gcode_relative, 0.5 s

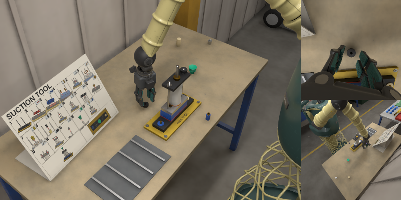R 711 -191 53, 0 -1 -100, -76 -65 0, 44. Base. Camera 521 848 1058, 11 -71 -69, -99 -16 1

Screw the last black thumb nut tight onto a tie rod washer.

G91 G1 X-0.5 Y-0.9 Z-12.8
